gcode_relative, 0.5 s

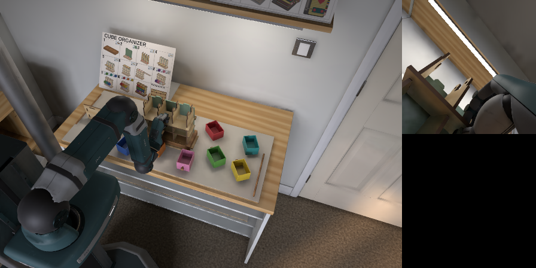R 110 612 172, 10 97 -23, 2 22 97, 0, tips 14 22 125, 20 35 106, 5 36 103. Base. Camera 518 -185 1108, -19 62 -76, 94 33 3

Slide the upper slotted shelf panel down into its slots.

G91 G1 X-0.2 Y9.8 Z-0.1 A0.4 B0.0 C0.0 S0.0
